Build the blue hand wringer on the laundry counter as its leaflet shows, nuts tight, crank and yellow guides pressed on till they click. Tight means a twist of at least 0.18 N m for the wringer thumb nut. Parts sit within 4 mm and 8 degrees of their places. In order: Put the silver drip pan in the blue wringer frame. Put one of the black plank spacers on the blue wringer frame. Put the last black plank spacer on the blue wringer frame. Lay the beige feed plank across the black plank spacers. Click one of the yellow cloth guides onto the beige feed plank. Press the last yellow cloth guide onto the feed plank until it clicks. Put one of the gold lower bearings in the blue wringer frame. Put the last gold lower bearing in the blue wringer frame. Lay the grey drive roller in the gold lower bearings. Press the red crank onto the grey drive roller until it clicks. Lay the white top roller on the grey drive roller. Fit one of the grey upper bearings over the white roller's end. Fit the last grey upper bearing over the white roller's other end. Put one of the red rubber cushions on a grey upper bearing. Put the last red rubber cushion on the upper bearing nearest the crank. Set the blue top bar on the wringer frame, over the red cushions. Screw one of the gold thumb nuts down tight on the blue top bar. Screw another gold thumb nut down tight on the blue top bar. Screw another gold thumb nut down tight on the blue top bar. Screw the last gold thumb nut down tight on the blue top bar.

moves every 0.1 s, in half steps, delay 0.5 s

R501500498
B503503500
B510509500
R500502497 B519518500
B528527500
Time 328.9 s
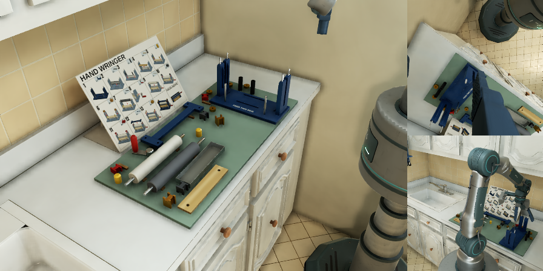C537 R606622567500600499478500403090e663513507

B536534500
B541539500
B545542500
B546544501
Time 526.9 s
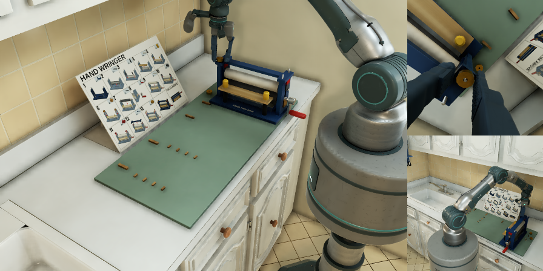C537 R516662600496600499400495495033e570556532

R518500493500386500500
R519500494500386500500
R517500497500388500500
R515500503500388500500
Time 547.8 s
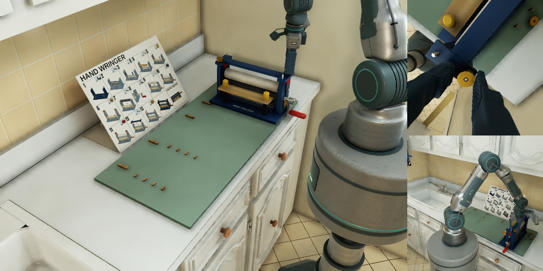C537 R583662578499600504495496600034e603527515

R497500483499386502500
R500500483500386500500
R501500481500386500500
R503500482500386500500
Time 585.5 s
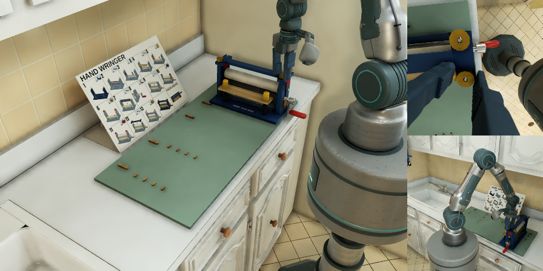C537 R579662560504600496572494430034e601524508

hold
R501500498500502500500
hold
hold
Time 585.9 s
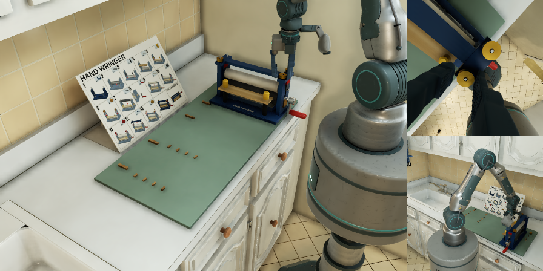C537 R580662562505600499600495493034e601524508

R498500496500500500487
R496500495500508500500
R496502492500546500500
R495502489500588500500
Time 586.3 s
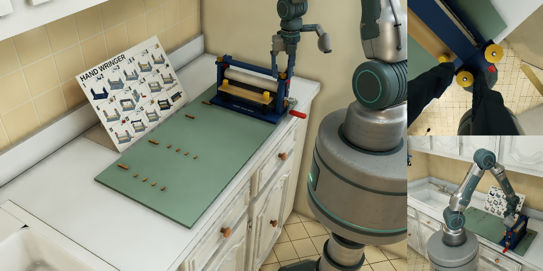C537 R580662562505600499600495495034e601524508

R497502488500610500500
R494502488500614500500
R493502490500614500495
R491500491500612500500
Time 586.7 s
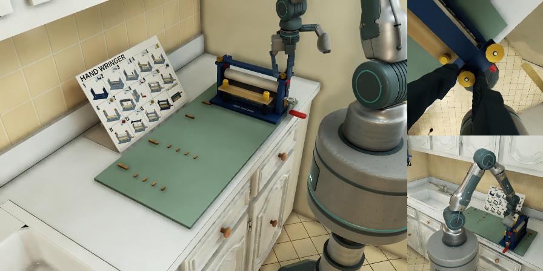C537 R579662562506600499599494488026e600524508

R492500494500612503500
R491502496500612503500
R490500500502614501500
R492500501500614500500
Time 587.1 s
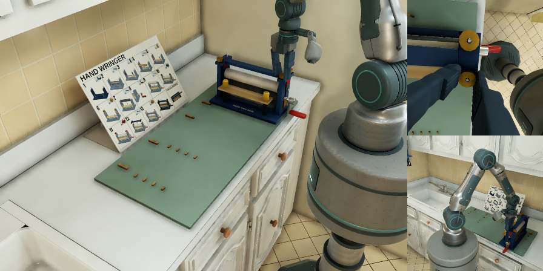C537 R577662560504600495552494415024e600524509

R492500504500612500500
R494500505502612501500
R495500506502614501500
R499500509502614501500
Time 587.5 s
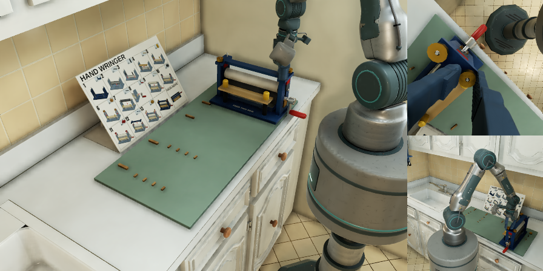C537 R575662559499600494470494405024e600524509

R501500508502612501500
R503500510502612501500
R506500509500614500500
R507500508500614500500
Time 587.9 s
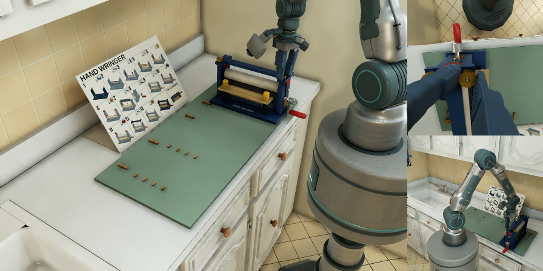C537 R573662561496600496414495449024e600524509

R510500507502612501500
R511500505503612500500
R513500502501612498500
R514500501500612500500
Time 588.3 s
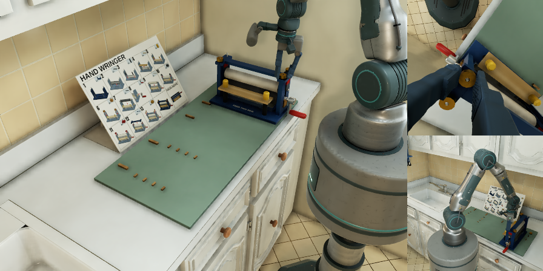C537 R573662564495600501409495541024e600524509

R514500498500614500500
R514500495500614500500
R513500492498612499500
R511500491498604499510
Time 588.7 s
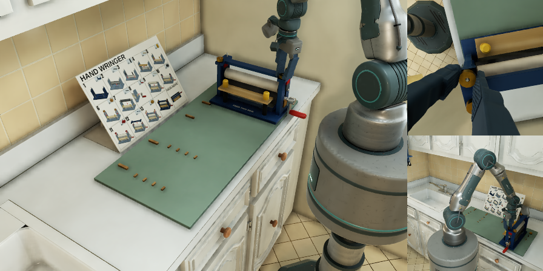C537 R575662566498600504470495595024e600524509

R511500495498566499509
R507500500500516500500
R501500506500456500500
R492502507500410500500
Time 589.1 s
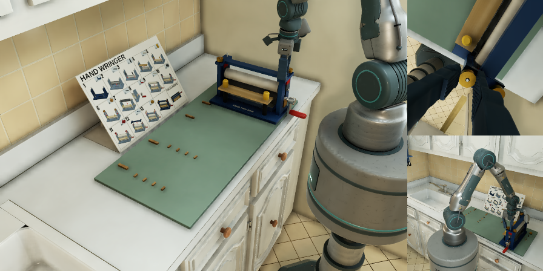C537 R577662565502600504552495586024e600524508

R486502505500390500500
R486500502500388500500
R487500498502386501500
R486500495502386501500
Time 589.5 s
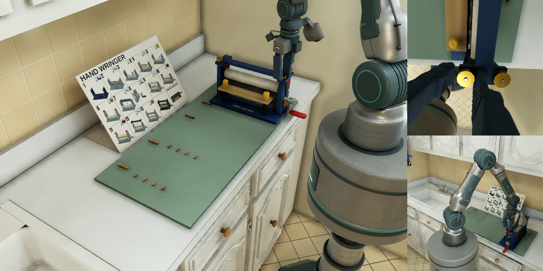C537 R578662565503600504564495577033e601524509

R487500491502388501500
R488500489500388500500
R492500487500386500500
R493500485499386502500
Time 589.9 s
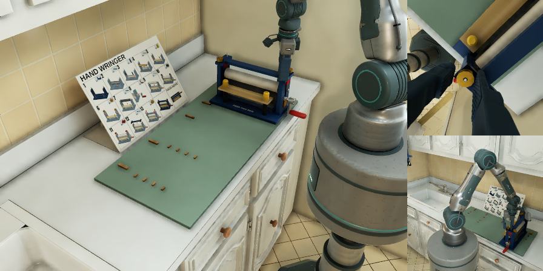C537 R575662566499600504486496599033e600524509

R496500482499388502500
R499500482499388502500
R503500482500388500500
R506502485500388500500
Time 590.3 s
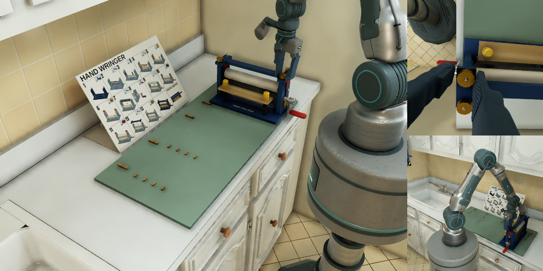C537 R573662565496600502417496555033e600524509

R509502484499388502500
R511500485499386502500
R514500488500386500500
R516500492500388500500
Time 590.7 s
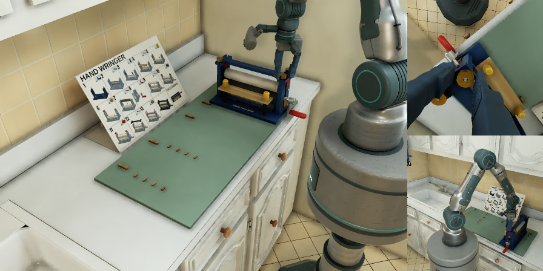C537 R572662561495600498403495475033e600524509

R516502495500388500500
R516500499501388498500
R516500502501388498500
R516500505500388500500
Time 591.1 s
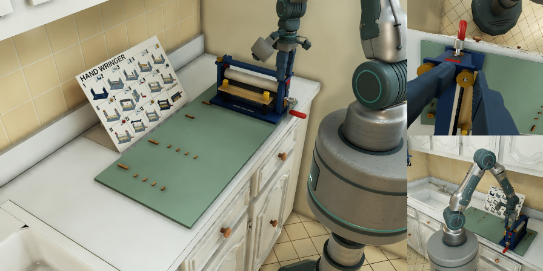C537 R574662559498600495455494411033e600524508

R514502508500388500500
R511502508501388498500
R509500511501386498500
R506500512501394498500
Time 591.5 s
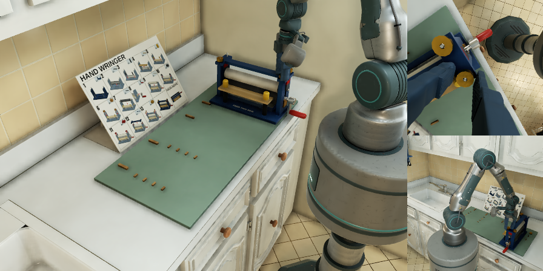C537 R577662559502600495537495407033e600524508

R504500508501434498500
hold
hold
hold
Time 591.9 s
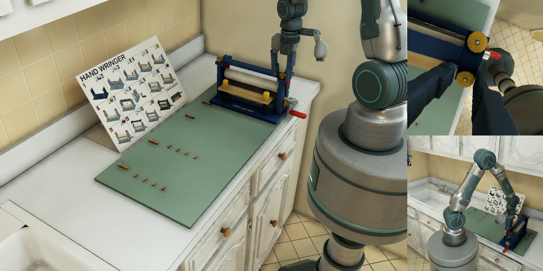C537 R579662561505600498594495466033e601524508

R498500496500500500481
R495500496500508500500
R495502494500546500500
R498502489500588500500
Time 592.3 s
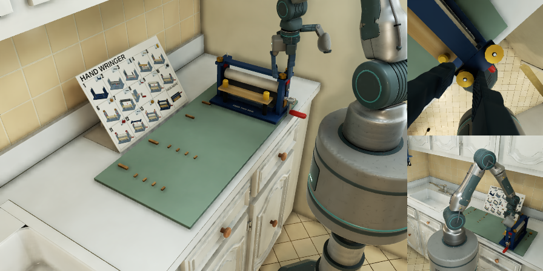C537 R580662562506600500600494495033e600524509

R497502488502608501500
R495502489502612501500
R493500490500612503500
R491500491500610503500
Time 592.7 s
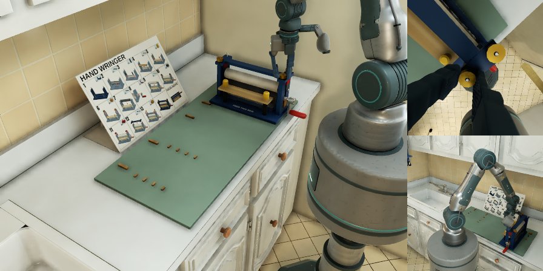C537 R579662562506600499598494481024e600524509

R492500494499610502500
R491500496499612502500
R491500499502612501500
R492500501502610501500
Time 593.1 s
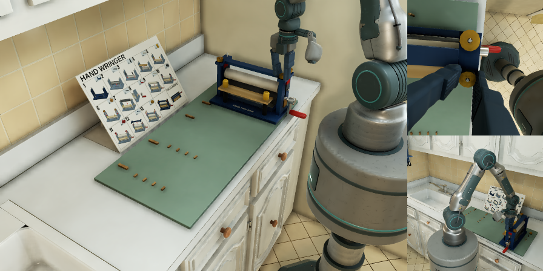C537 R577662560504600495553494415024e600524509

R493500502502610501500
R494500505502612501500
R495500506502612501500
R497500508502606501500
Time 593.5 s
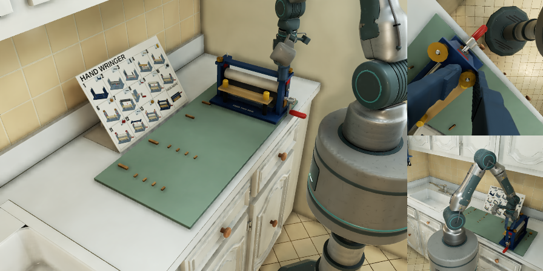C537 R575662559500600494473494404024e600524509

R499500504502582501500
R500500503502556501500
R502500501500544500500
R502500501500542500500
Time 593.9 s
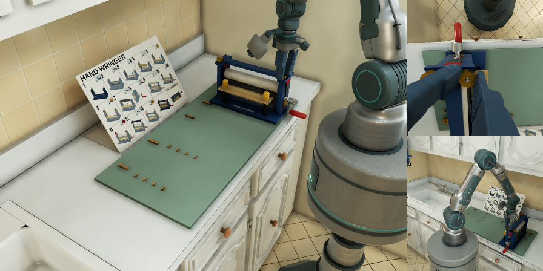C537 R573662561496600496411495455024e600524509

R502500501500542500500
R502500501500542500500
R502500501500540500500
R503500500500540500500
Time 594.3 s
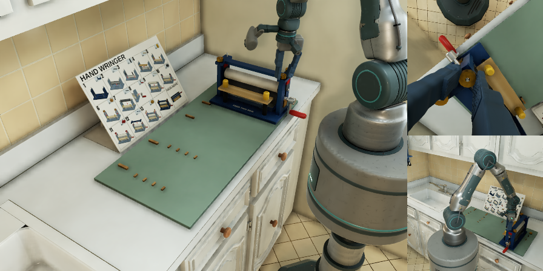C537 R573662563495600499400495503024e600524509

R504500501500542500500
R504500501500540500500
R503500500500530500500
R503500500500522500500
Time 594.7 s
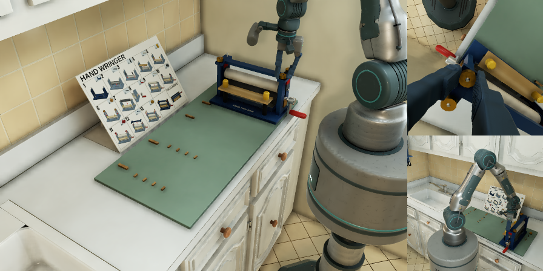C537 R573662563495600500405495530024e600524509

R501500498500500500500
hold
hold
hold
